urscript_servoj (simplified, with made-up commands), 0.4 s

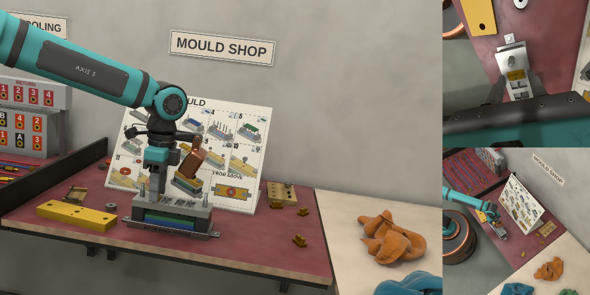R joints 30 -1 109 0 72 40, 555 -288 86, 0 0 -100, 94 33 0, 46. Base. Camera -195 -816 444, 87 43 -24, 47 -88 11
servoj([0.5275, -0.0201, 1.8995, 0.0021, 1.2595, 0.7042])
rq_move(148)
set_base([0.000, 0.000, 0.0000])

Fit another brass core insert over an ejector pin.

servoj([0.5660, 0.0209, 1.7543, 0.0023, 1.3647, 0.6035])
